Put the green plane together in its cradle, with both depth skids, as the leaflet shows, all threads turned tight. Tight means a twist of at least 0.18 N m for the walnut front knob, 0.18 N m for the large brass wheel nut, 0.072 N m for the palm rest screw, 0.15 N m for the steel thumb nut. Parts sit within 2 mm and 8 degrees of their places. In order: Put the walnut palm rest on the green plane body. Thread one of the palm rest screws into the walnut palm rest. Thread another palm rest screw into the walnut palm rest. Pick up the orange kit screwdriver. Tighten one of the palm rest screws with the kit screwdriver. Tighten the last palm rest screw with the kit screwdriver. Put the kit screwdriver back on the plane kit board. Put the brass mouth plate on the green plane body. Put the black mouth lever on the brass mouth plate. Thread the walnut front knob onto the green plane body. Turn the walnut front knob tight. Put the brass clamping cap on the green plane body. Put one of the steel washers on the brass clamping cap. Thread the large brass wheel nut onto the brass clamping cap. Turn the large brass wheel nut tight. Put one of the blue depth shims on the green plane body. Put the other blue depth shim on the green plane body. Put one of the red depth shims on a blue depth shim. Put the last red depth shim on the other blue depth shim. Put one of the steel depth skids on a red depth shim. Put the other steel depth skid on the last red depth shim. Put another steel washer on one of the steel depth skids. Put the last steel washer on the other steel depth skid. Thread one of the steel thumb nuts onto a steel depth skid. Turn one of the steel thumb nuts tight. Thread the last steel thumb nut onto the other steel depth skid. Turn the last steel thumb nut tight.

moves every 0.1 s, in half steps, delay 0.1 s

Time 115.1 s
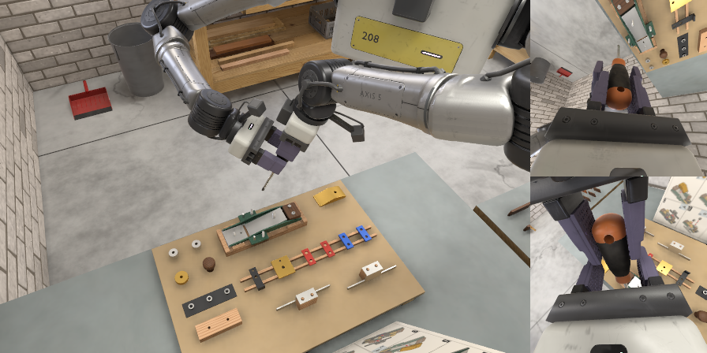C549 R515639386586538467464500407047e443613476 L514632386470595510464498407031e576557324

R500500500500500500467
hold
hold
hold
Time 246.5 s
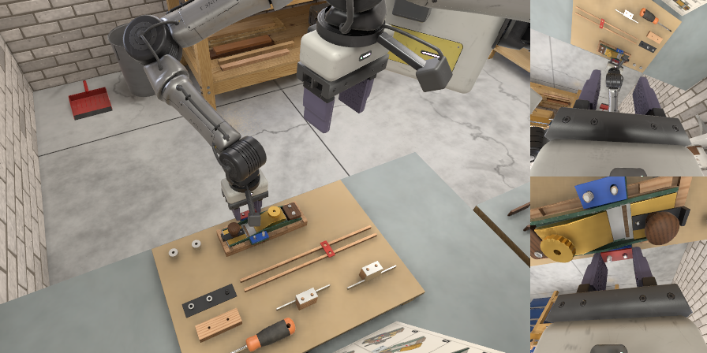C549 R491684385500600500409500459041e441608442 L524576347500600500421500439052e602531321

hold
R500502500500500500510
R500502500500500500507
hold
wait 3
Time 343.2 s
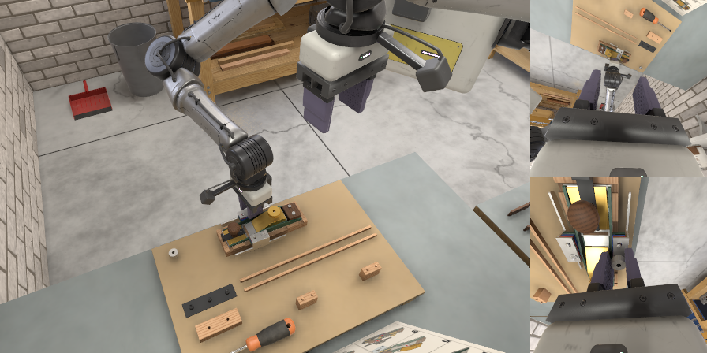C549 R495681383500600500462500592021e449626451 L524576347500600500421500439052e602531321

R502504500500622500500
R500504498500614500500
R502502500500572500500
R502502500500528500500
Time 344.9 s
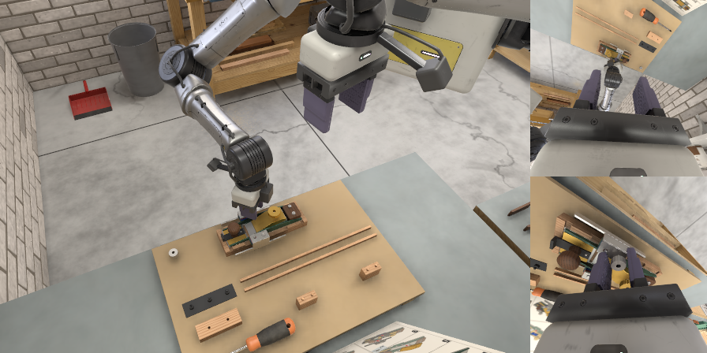C549 R495681383501600500537500593027e453632454 L525576347500600500421500439052e602531321

R486468493500490500508
R465466479500474500500
R438474465500450500500e471456484
R415488454500422500500e467448480
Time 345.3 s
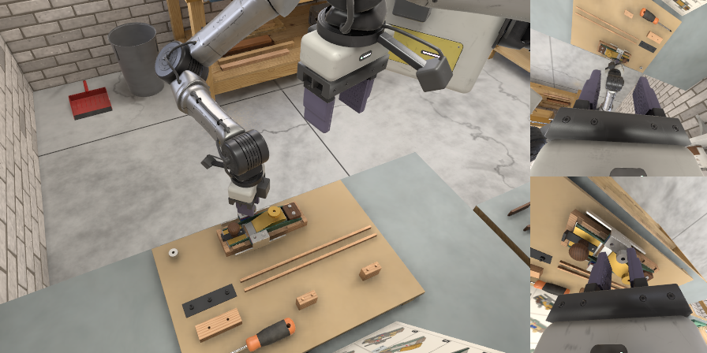C549 R488675379501600500517500599028e449626451 L525576347500600500421500439052e602531321

R402498448500406502500
R402504448498402500500
R406510449498402500500
R407516451500402502500
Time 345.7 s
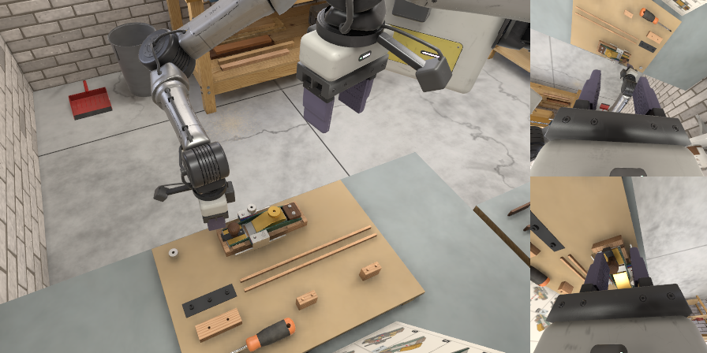C549 R469675369501600500456501590035e445617446 L525576347500600500421500439052e602531321

R417526456500400502500
R433540463500398500500
R452548476500408500500e506496468
R475548486500430502500
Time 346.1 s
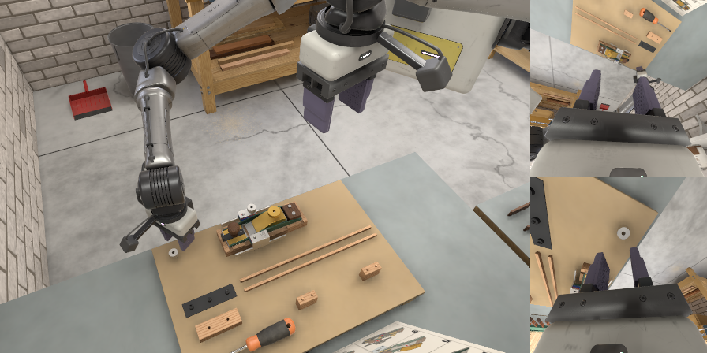C549 R453682360501600500407501537035e446615439 L524576347500600500421500439052e602531321

R490538495498456502500
R500520498498480500500
hold
hold
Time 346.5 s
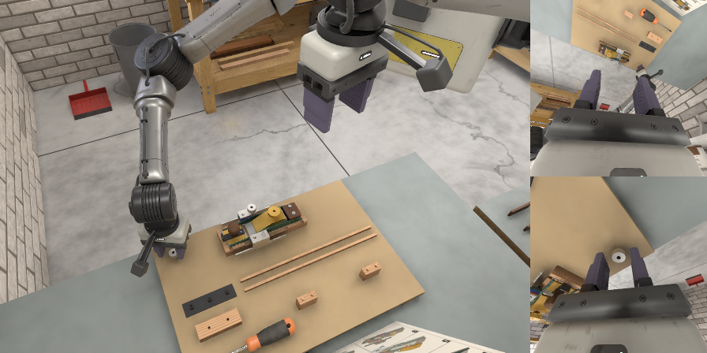C549 R450688359501600499400501510035e447616437 L525576347500600500421500439052e602531321

hold
hold
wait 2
R500510502502500500500
R500518502
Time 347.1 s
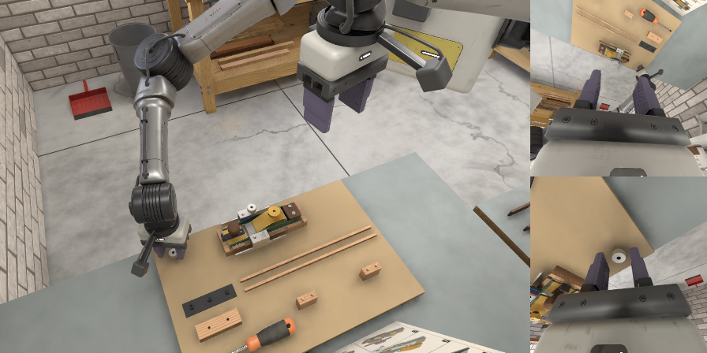C549 R450689359500600500401500510035e447616437 L524576347500600500421500439052e602531321

R502518502
R502514500
R500508500
hold
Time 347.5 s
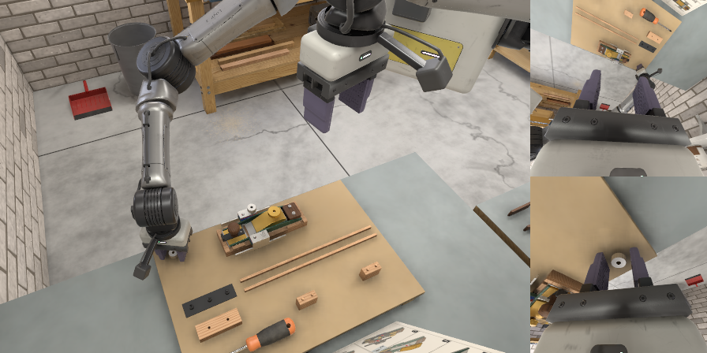C549 R450692360500600500401500510035e448618436 L525576347500600500421500439052e602531321

hold
R500500500500500502494
hold
hold
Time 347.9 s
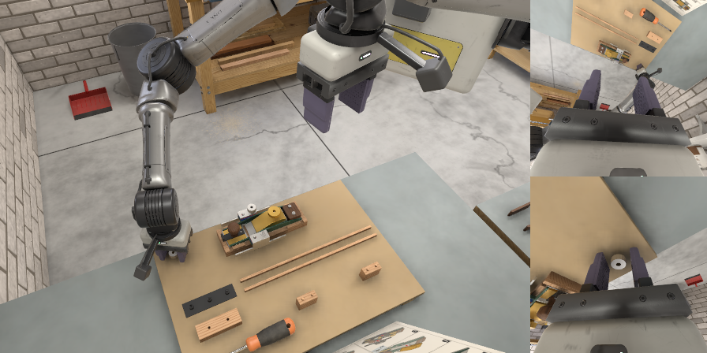C549 R450692360499600500401499510032e448618436 L525576347500600500421500439052e602531321

hold
R500500500500500498494
hold
R500500500500500500494
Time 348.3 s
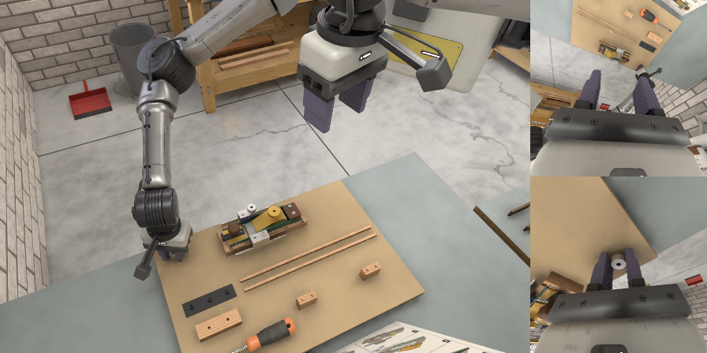C549 R450692360500600500401500510021e448618436 L525576347500600500421500439052e602531321

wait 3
R500500500500500500494
hold
hold
R500496500
R500490500500496500500
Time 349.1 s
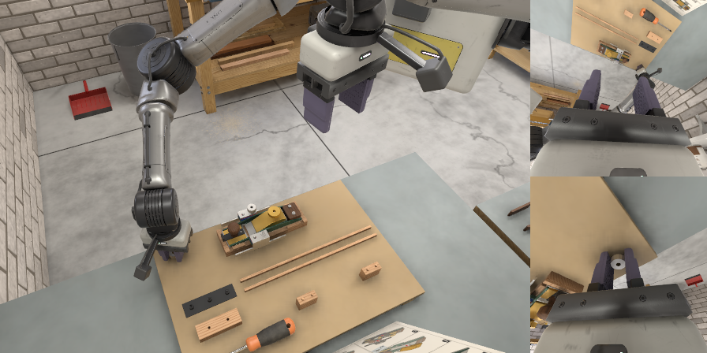C549 R450692360500600500401500510021e448618436 L525576347500600500421500439052e602531321

R500482500500482500500
R504474500500462500500
R514464501502434500500
R526456504502410500500
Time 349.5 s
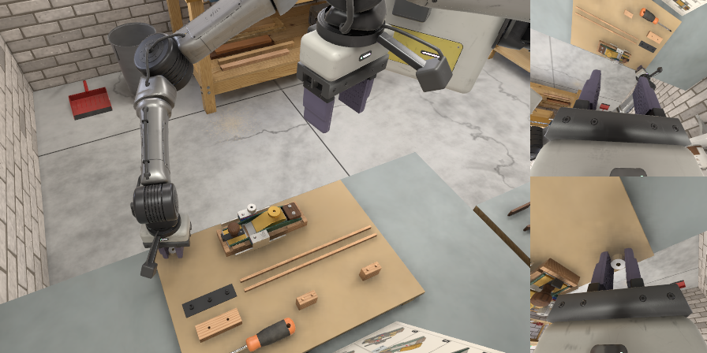C549 R453685360500600500404500472021e446615437 L525576347500600500421500439052e602531321

R542456505500398500500e484468503
R556462508500394500500e486470501
R565472511500394500500e492480497
R571478511500396498500e497486492
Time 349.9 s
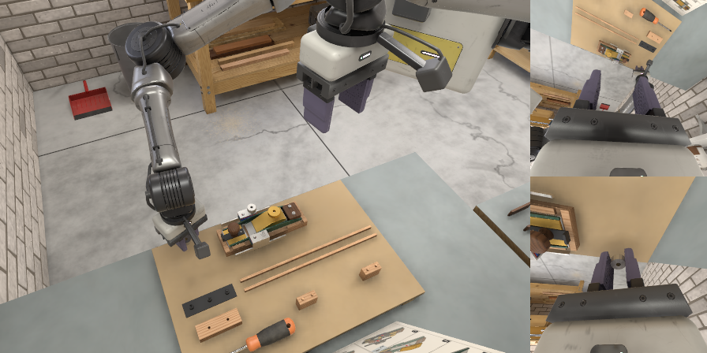C549 R463678361499600500444499417021e443609437 L524576347500600500421500439052e602531321

R571484509502396498500e499486488
R571486509500396500500e501488482
R573488510500396500500e501488480
R573488512500394500500
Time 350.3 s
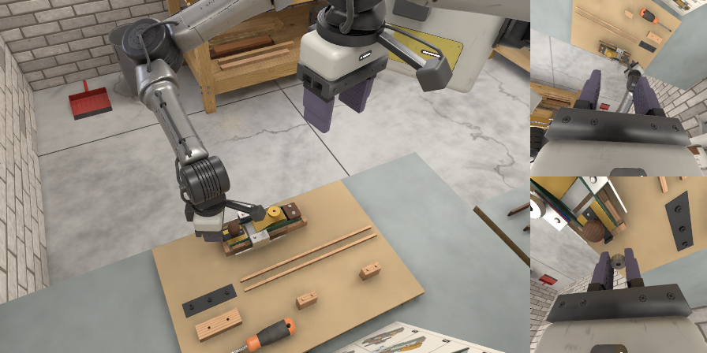C549 R481674364499600499529500404021e443606434 L525576347500600500421500439052e602531321

R571490509500396500500
R570492509500396500500
R564498509502396500500
R558504508502394500500
